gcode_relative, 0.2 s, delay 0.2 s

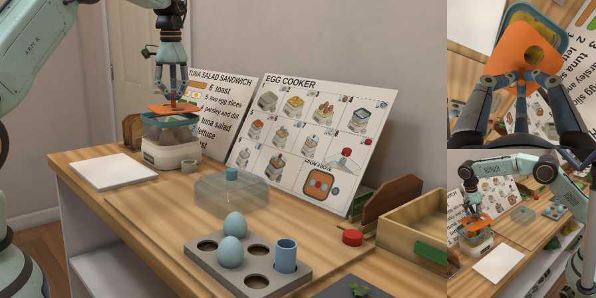R 525 273 208, 0 0 -100, 100 -7 0, 7, tips 0 -12 146, 10 6 146, -10 6 146. Base. Camera -43 -716 395, 58 76 -30, 80 -60 0

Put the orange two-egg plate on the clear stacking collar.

G91 G1 X1.1 Y1.7 Z-4.0 A-0.3 B0.2 C2.2 S12.6
